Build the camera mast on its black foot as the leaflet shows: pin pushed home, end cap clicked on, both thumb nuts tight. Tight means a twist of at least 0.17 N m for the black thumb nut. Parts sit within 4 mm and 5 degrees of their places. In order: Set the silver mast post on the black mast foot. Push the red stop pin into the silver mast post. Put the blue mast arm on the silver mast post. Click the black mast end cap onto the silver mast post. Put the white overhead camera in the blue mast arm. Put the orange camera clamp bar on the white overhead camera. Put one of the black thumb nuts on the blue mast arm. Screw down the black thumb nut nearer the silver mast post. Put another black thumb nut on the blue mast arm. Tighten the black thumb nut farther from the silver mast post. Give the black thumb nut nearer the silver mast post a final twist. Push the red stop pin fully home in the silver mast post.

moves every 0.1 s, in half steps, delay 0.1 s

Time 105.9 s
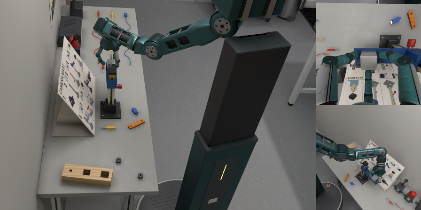C543 R475793632505600497459499409057t500463652i533519652m470517652e523734588

hold
hold
R500482502t500494500i505503500m495503500
R500464502t500491500i507504500m492504500
R504444500500498502500
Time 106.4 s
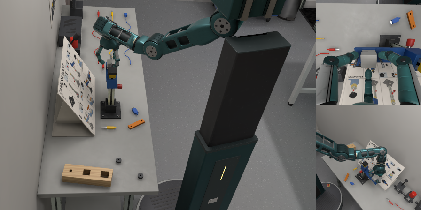C543 R474790632505600497459499409061t500461653i534519653m466519653e523734588

R513438493501496506500
R536450482503492510500
R558468468505488513500
R577486456507488513500
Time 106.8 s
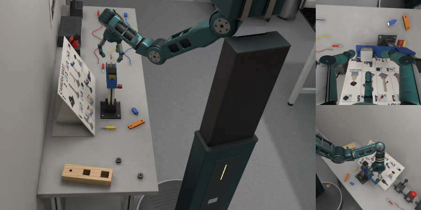C543 R479779630499600499463499407073t500455653i538522653m461523653e527738586

R591508444507490511500
R596532434503492508500
R591552425
R579564422
